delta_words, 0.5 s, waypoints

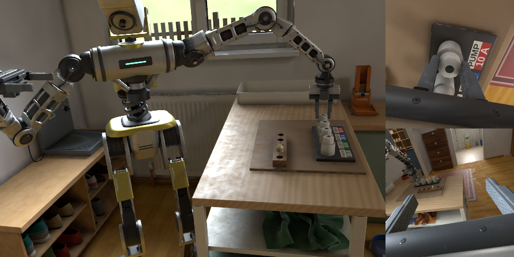R -460 211 1018, 99 7 -11, -11 1 -99, 110. L 478 515 1365, 0 100 0, 96 0 -29, 34. Base. Camera 599, -3 36 93, 100 9 0

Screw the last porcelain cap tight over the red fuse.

R right 0 L cw 31 close 9 B500500500
